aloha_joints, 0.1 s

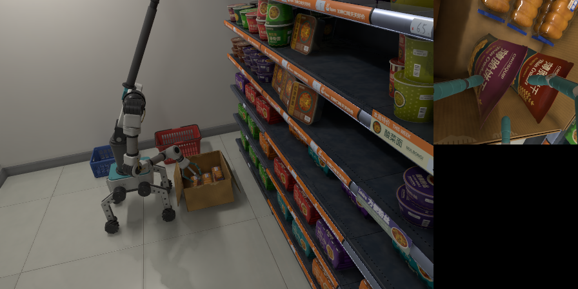R joints 12 12 -49 98 -33 -65 69, 466 -41 215, 47 -7 -88, 87 -13 47, 81, tips 0 -47 199, 40 23 200, -40 23 200. Torso joints 41. Base. Camera 428 -1978 1614, 9 86 -51, 98 -18 -12
[0.204, 0.202, -0.862, 1.704, -0.581, -1.141, 1.205, 0.46, 0.000, -0.047, 0.199, 0.040, 0.023, 0.200, -0.040, 0.023, 0.200, 0.041, 0.000, 0.000, 0.000]

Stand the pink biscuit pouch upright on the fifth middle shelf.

[0.220, 0.196, -0.861, 1.611, -0.591, -1.074, 1.249, 0.47, 0.000, -0.047, 0.199, 0.041, 0.024, 0.200, -0.041, 0.024, 0.200, 0.041, 0.000, 0.000, 0.000]
